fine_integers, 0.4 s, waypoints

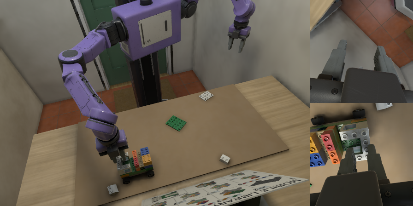R 595 -476 133, 0 0 -100, -28 -96 0, 22. L 396 328 176, 0 0 -100, -95 -30 0, 48. Base. Camera 989 -496 754, -63 31 -71, 53 84 -10
59500,-47648,13292,-31079,4498,-55,2248,39596,32784,17568,25358,-18531,-41,4848,0,0,0

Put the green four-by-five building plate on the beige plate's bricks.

55966,-35733,13481,-31431,770,41,8484,39597,32802,17536,25355,-18530,-39,4848,3,0,1
